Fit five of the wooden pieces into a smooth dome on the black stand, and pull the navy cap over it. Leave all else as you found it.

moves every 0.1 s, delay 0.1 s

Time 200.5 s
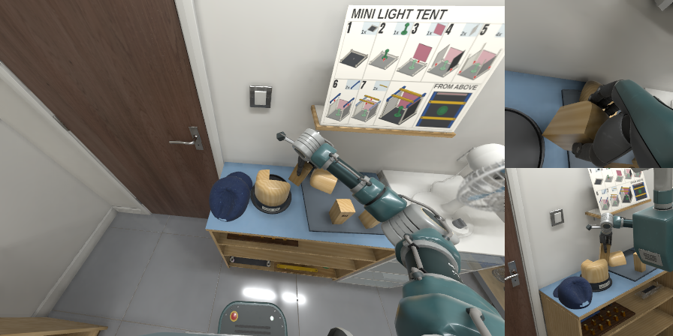C548 R551633367496600493565508575052t514514624i521582625m504581625r488578621l472577609e589594287

R484496501494532500500
R482497499493531500500e465492525
R480498497493529499500e479469528
R481499495494528499500e487455529
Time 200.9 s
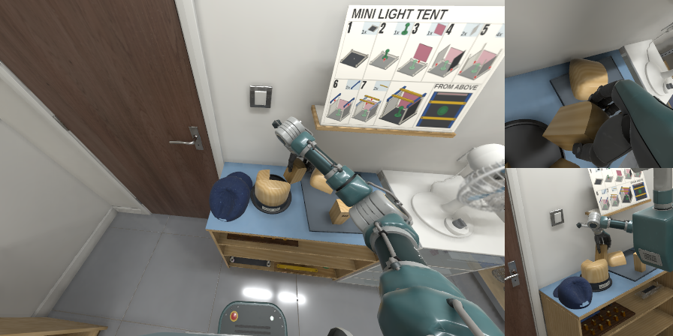C548 R545632367490599487592514536052t514514624i521582625m504581625r488578621l472577609e574594297

R481502492495525499500e487461523
R477508489496520499500t503542487e483477516
R480514490497512499500e484490510
R488519493e490496505
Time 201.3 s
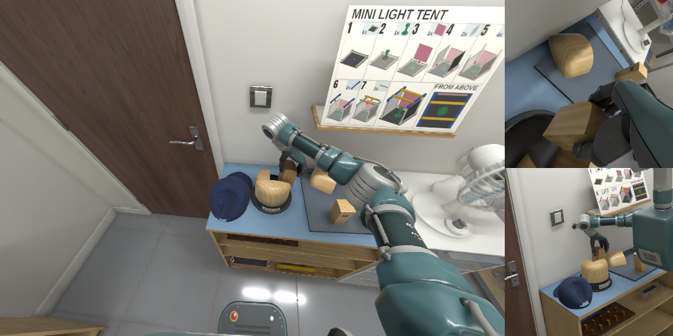C548 R535634364486598484599514499053t514514624i521582625m504581625r488578621l472577609e566579307

R495516496e496500501
Re498500501
hold
hold
